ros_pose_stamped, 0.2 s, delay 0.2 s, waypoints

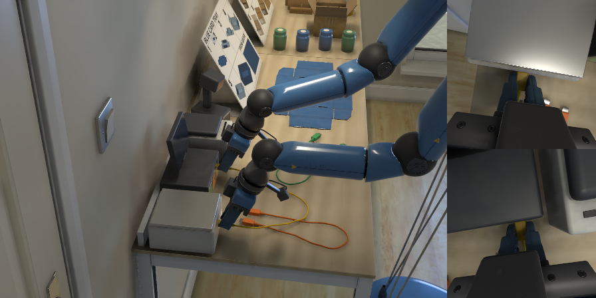R 664 -25 50, 42 0 -91, 0 -100 0, 16. L 623 213 52, 42 0 -91, 2 -100 0, 16. Base. Camera 450 1416 1069, 12 -82 -55, -99 -15 0
right_pose: {position: {x: 0.6643, y: -0.0246, z: 0.0505}, orientation: {x: 0.976, y: -0.001, z: 0.218, w: 0.002}}
right_gripper: {position: 0.0160}
left_pose: {position: {x: 0.6235, y: 0.2133, z: 0.0516}, orientation: {x: -0.977, y: -0.008, z: -0.215, w: 0.000}}
left_gripper: {position: 0.0160}
base: {forward: 0.0000, left: 0.0000, turn_left: 0.000}

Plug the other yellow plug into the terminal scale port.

right_pose: {position: {x: 0.6638, y: -0.0242, z: 0.0506}, orientation: {x: 0.976, y: 0.001, z: 0.218, w: 0.003}}
right_gripper: {position: 0.0340}
left_pose: {position: {x: 0.6234, y: 0.2134, z: 0.0531}, orientation: {x: -0.976, y: -0.007, z: -0.219, w: 0.000}}
left_gripper: {position: 0.0340}
base: {forward: -0.0001, left: 0.0000, turn_left: 0.000}
